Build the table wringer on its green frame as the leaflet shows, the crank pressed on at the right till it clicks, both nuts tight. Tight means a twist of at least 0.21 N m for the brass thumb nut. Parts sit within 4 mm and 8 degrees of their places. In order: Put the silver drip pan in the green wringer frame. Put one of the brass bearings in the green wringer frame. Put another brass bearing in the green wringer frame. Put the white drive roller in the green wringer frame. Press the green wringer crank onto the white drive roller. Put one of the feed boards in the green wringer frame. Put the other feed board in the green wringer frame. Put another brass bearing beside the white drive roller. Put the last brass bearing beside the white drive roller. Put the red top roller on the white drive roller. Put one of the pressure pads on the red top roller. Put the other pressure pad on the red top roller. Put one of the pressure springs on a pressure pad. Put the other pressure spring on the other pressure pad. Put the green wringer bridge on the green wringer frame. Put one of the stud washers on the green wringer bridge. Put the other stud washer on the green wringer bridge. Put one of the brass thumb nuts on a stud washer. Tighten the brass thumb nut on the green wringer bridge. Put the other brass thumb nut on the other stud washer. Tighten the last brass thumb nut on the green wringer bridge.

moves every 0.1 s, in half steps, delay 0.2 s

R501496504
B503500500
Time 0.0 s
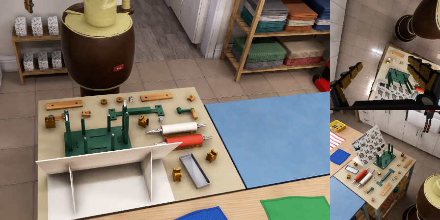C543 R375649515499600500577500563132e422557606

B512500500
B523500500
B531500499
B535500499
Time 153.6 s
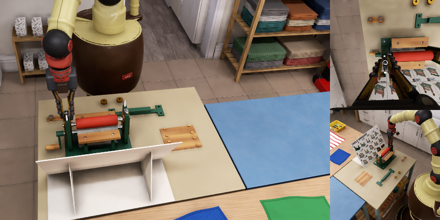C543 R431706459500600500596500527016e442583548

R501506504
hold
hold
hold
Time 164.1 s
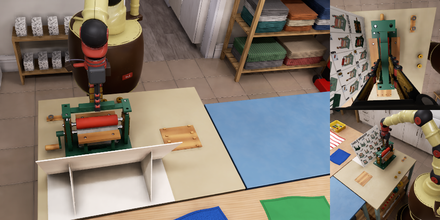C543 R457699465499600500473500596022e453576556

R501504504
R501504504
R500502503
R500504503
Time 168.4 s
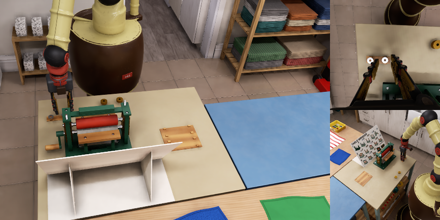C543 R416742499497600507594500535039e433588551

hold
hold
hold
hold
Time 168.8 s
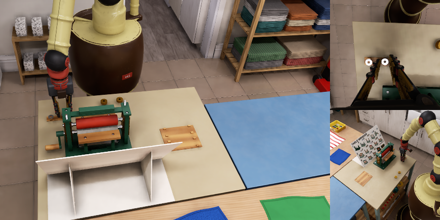C543 R417745499497600507594500535021e433589551

hold
R500498503500500500492
R498498501
hold
hold
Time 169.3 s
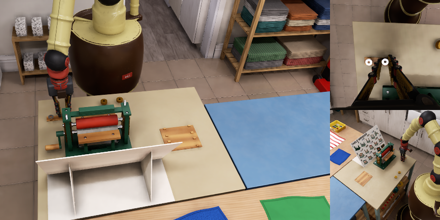C543 R417745499497600507594500535020e432589551

hold
Re502496489
hold
hold
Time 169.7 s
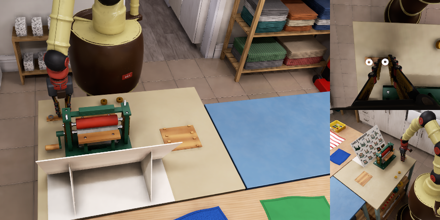C543 R416745499497600507594500535020e432589550

hold
R501468502
R502436499
R506406485498502501500
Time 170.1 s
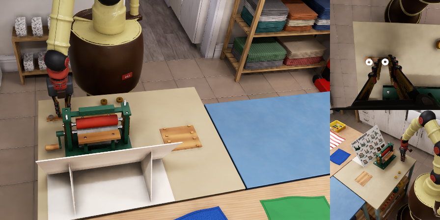C543 R416744499497600508594500535020e433587551

R512398476
R517394460500504500500
R519400446502504499500
R523406435502504499500
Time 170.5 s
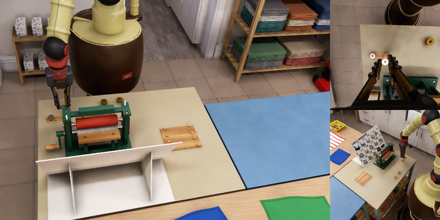C543 R418726495496600506594501534020e436578559

R527410429502504499500
R530416427500504500500
R530420424500504500500
R531426419500504500500
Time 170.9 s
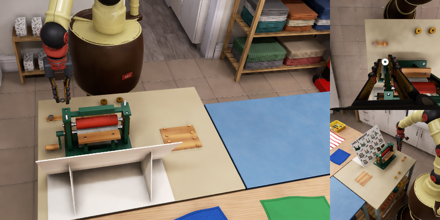C543 R423707481497600508595501531020e439575559

R532434413499504498500
R532454413
R530472420499502498500
R522500446
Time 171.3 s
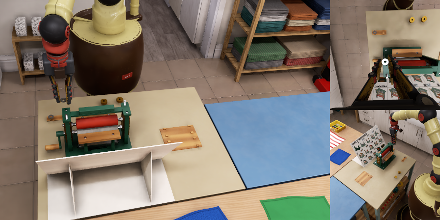C543 R429693463497600508596501528020e442578551

R511520474497502500500
R505526496
R502516503
R501506504
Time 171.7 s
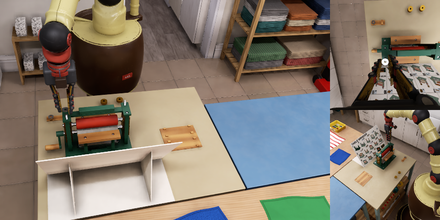C543 R433695453498600508596500527020e443583544

R500500503500500500500
hold
hold
R500498503504500502500
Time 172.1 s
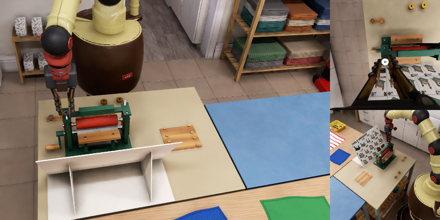C543 R433696453498600507596500527020e443584544

R501502502508500504500
R503506500510500503500
R501508502
R500508503
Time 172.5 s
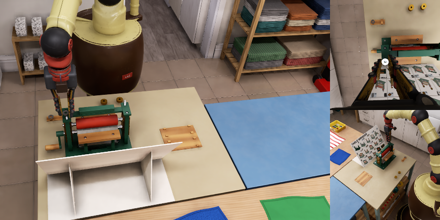C543 R433697453496599511596501527020e443586541

R499508506
R499512506
R499514506
R500508503
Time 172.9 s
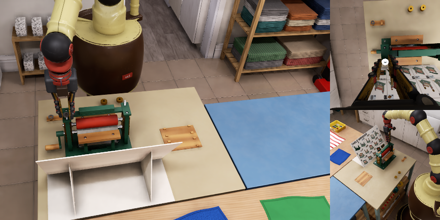C543 R433699453496599512596500527020e443588540

R500506503
R500502503
R500500503
hold
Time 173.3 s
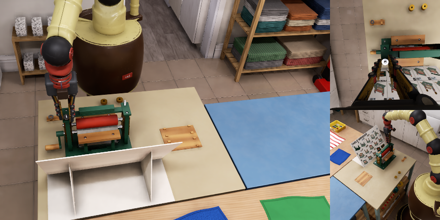C543 R433702453496599513596500527020e443588539

hold
R500496503500500500515
R500496503500500500512
hold
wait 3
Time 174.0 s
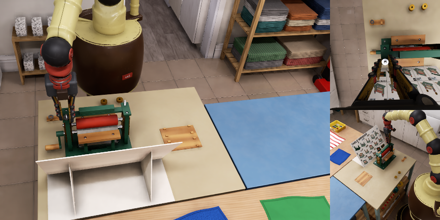C543 R433702453496599513596500527021e443588539

hold
hold
hold
R501496504
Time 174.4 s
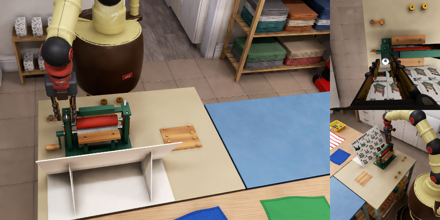C543 R433702453496599513596500527032e443588539

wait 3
R501476504500500500507
R500458510
R498452534
R492466566497498500500
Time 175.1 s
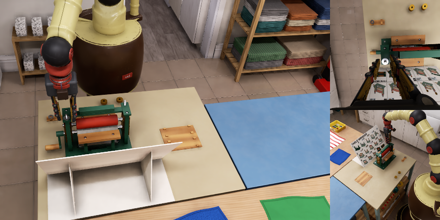C543 R433699453496599513596500527032e443586541

R480490590
R466512601496496498500
R456536598496496498500
R453548591496496498500
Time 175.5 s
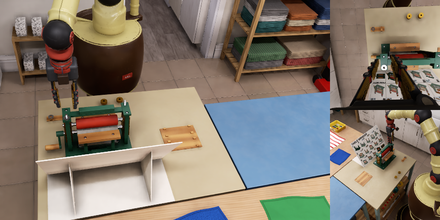C543 R430695467496599511596501528039e442577554

R452560582496498498500
R450566576494496499500
R450572570494496499500
R450576563494496499500
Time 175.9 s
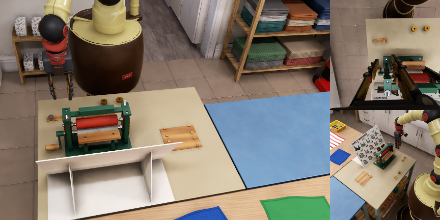C543 R420707485498600507595500531039e437574562

R449584551494496499500
R449588536494498499500
R459582516497498500500
R469568496497498500500
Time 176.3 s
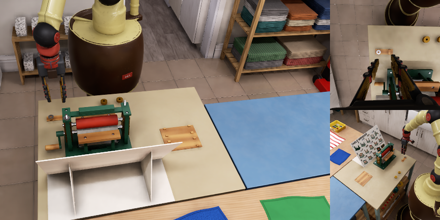C543 R410724496499600503594500534039e430579561

R483544488
R492522489
R498504494497500502500
hold
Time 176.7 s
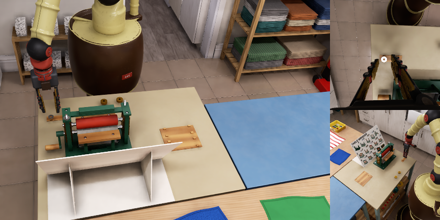C543 R404737495500600501594499535039e426585554

hold
R500498503
hold
hold
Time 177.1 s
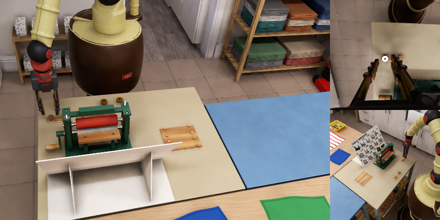C543 R404738495499600500594501535039e426585554

R501514502
R502530503500500500475
R501534504
R498520501
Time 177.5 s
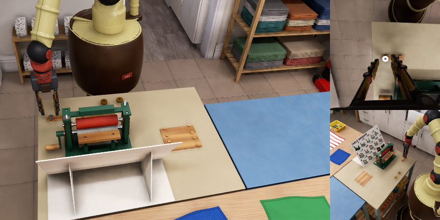C543 R404740495499600500594501535039e426588552

R500508503
hold
hold
hold
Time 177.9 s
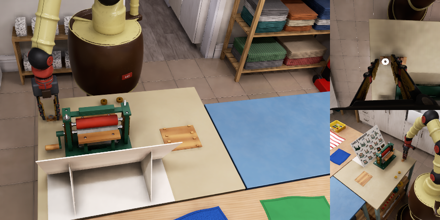C543 R404745495499600501594500535033e425590551

hold
hold
R500496503500500500492
hold
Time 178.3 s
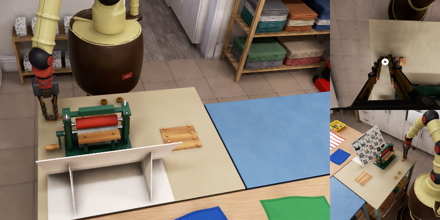C543 R404745495499600501594500535020e425590551

hold
R501470502
R507442500
R528420494
R552416493
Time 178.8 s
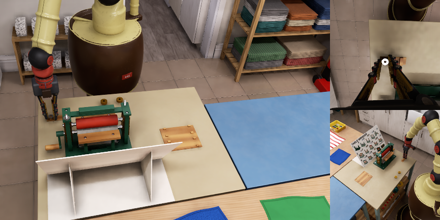C543 R404741495499600500594501535020e426586554

R572416488502502499500
R581420484502504499500
R585428483
R587432482
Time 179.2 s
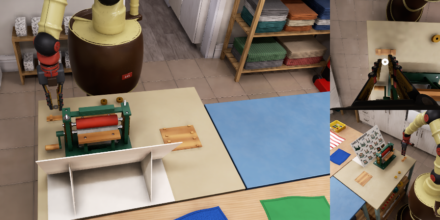C543 R415725492499600500594501534020e435577561

R590434482500502497500
R592436483500504497500
R597436482499504498500
R597440482
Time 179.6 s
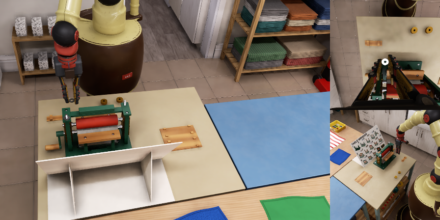C543 R433711488499600501595501532020e444572566

R598444481502504499500
R598446481
R600450480500502497500
R601456481499502498500
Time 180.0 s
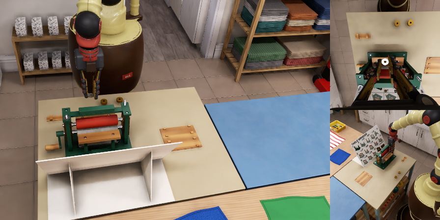C543 R453700484498600501596501529020e452569568

R600468482499504498500
R591482484
R563504490
R534518495
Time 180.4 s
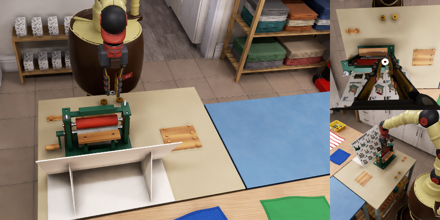C543 R474692479499600500596501528020e459569567

R510522500
R501516502
R500508503
R500502503
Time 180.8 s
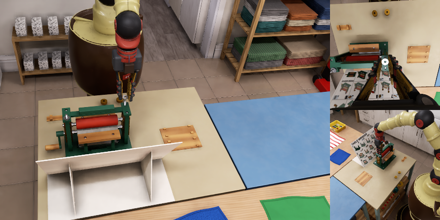C543 R481696478499600501596501528020e461571565

hold
hold
hold
R501498504
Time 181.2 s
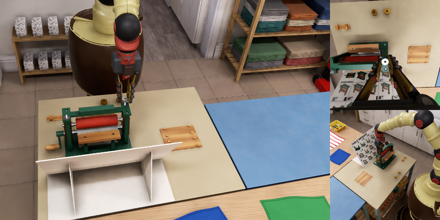C543 R481697477499600500596500528020e461572564

R501502504
R501506504
R501508504
R501508504
R500508503
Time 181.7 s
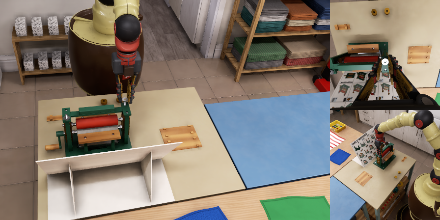C543 R481698478499600500596500528020e462572564

R500508503
R500508503
R500508503
R500506503
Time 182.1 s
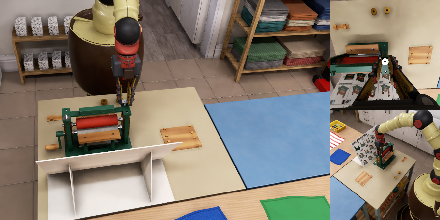C543 R481701478499600501596500528020e462573563

R500502503
hold
R501498504
hold
